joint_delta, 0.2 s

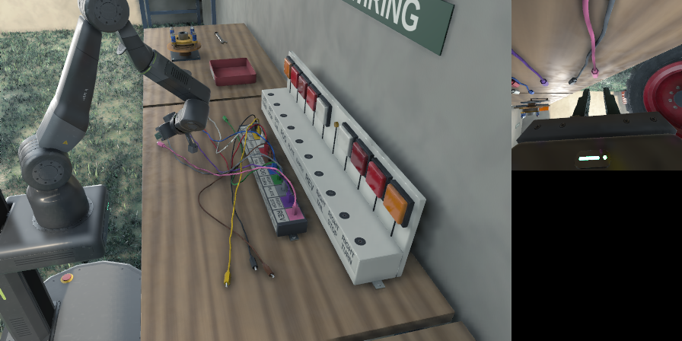R joints -18 39 95 52 77 45, 366 236 836, -48 66 -58, -81 -59 0, 24. Torso joints 343. Base. Camera 407 -982 1520, 19 79 -58, 97 -23 0

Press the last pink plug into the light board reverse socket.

R502506505518492493500
